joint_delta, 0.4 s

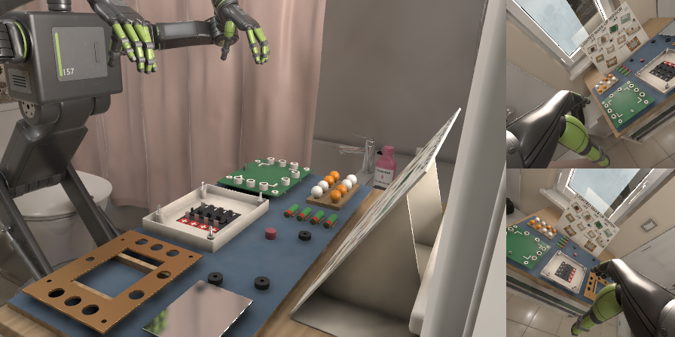R joints 101 42 -69 108 73 -98 61, 489 -156 321, 0 0 -100, 100 0 0, 96, tips 15 -12 123, 21 106 124, 4 106 125, -13 107 122, -28 104 102. L joints 96 48 -65 107 71 -96 53, 500 212 311, 0 -1 -100, -100 0 0, 96, tips 15 12 123, 21 -106 124, 4 -106 125, -13 -107 122, -28 -104 102. Torso joints 360. Base. Camera 1188 -747 423, -52 78 -34, 83 56 3

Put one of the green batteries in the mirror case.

R499501500499500501499500 L500499499499500500500500 B573450513
